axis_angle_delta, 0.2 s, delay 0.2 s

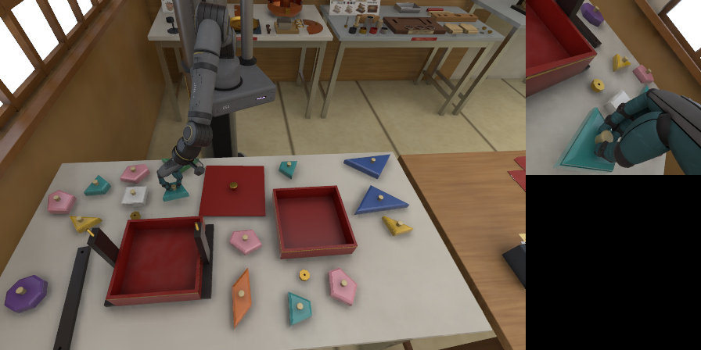R 448 -335 80, 1 0 -100, -26 -97 0, 6, tips 13 28 105, 21 48 105, 6 46 105. Base. Camera 1016 -332 754, -56 32 -77, 45 89 4

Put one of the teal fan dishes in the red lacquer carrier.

position: -5.9 9.2 4.8; rotation: -0.01 0.23 0.97 1.9; gripper: 0.0; thumb: 0.1 0.9 -0.2; index: -0.1 -0.6 -0.2; middle: 0.0 -0.3 -0.1
